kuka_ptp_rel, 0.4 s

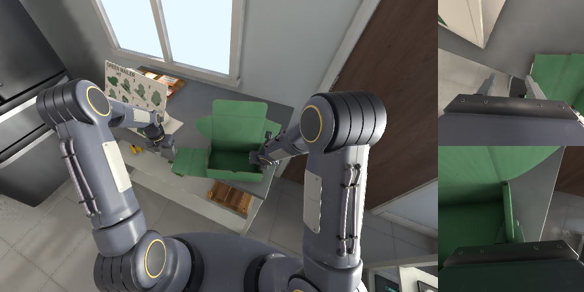R joints -32 49 -26 111 -54 7 64, 508 -109 22, 41 1 -91, 4 -100 1, 9. L joints 10 41 -10 92 -13 43 -6, 492 324 22, 0 -7 -100, 4 -100 7, 64. Torso joints 578. Base. Head 8 52. Camera 48 11 705, 61 9 -79, 14 -99 0

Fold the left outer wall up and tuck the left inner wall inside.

R: PTP_REL {A1 0.14, A2 -0.01, A3 0.14, A4 -0.06, A5 0.01, A6 0.08, A7 -0.09}
R: GRIP(0.0)
L: PTP_REL {A1 11.31, A2 -0.39, A3 10.34, A4 -3.29, A5 12.01, A6 7.30, A7 -11.87}
L: GRIP(64.7)
